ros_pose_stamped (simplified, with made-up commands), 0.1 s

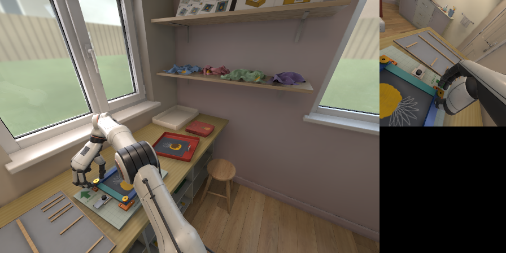R 696 97 866, 0 1 -100, -30 95 1, 37, tips 21 37 176, 33 95 178, 9 96 178, -14 57 94, -30 55 85. Base. Camera 9 95 1452, 64 -59 -49, -68 -73 0
pose: {position: {x: 0.6961, y: 0.0966, z: 0.8664}, orientation: {x: -0.154, y: 0.988, z: 0.003, w: 0.001}}
gripper: {position: 0.0368}
thumb: {thumb_x: 0.0212, thumb_y: 0.0373, thumb_z: 0.1762}
index: {index_x: 0.0334, index_y: 0.0953, index_z: 0.1783}
middle: {middle_x: 0.0090, middle_y: 0.0955, middle_z: 0.1783}
ring: {ring_x: -0.0142, ring_y: 0.0570, ring_z: 0.0941}
little: {little_x: -0.0303, little_y: 0.0551, little_z: 0.0847}
base: {forward: 0.0000, left: 0.0000, turn_left: 0.000}

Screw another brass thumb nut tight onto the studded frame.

pose: {position: {x: 0.6963, y: 0.0962, z: 0.8655}, orientation: {x: -0.152, y: 0.988, z: 0.002, w: -0.003}}
gripper: {position: 0.0344}
thumb: {thumb_x: 0.0212, thumb_y: 0.0383, thumb_z: 0.1772}
index: {index_x: 0.0334, index_y: 0.0923, index_z: 0.1783}
middle: {middle_x: 0.0089, middle_y: 0.0926, middle_z: 0.1783}
ring: {ring_x: -0.0143, ring_y: 0.0571, ring_z: 0.0941}
little: {little_x: -0.0298, little_y: 0.0556, little_z: 0.0839}
base: {forward: 0.0000, left: 0.0001, turn_left: 0.000}
